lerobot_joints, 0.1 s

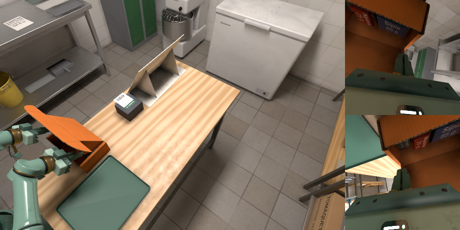R joints 120 51 -95 123 77 -83 102, 613 -179 140, 76 11 -64, -8 99 7, 3. L joints 141 10 -112 114 98 -100 154, 571 36 146, 76 16 -63, -27 96 -8, 2. Torso joints 166. Base. Camera 657 -716 911, 42 41 -81, 71 -71 0
{"right_j1.pos": 120.3, "right_j2.pos": 51.1, "right_j3.pos": -94.7, "right_j4.pos": 123.4, "right_j5.pos": 77.0, "right_j6.pos": -83.3, "right_j7.pos": 101.6, "right_grip.pos": 2, "left_j1.pos": 141.5, "left_j2.pos": 10.0, "left_j3.pos": -112.4, "left_j4.pos": 113.6, "left_j5.pos": 98.4, "left_j6.pos": -99.9, "left_j7.pos": 153.9, "left_grip.pos": 2, "t1.pos": 165.9, "forward.pos": 0.0, "left.pos": 0.0, "turn_left.pos": 0.0}

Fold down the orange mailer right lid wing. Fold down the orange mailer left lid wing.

{"right_j1.pos": 113.0, "right_j2.pos": 54.8, "right_j3.pos": -95.5, "right_j4.pos": 129.5, "right_j5.pos": 59.5, "right_j6.pos": -79.8, "right_j7.pos": 107.9, "right_grip.pos": 0, "left_j1.pos": 140.3, "left_j2.pos": 6.2, "left_j3.pos": -117.7, "left_j4.pos": 118.1, "left_j5.pos": 90.5, "left_j6.pos": -102.5, "left_j7.pos": 166.0, "left_grip.pos": 0, "t1.pos": 165.3, "forward.pos": 0.1, "left.pos": -0.2, "turn_left.pos": 0.0}
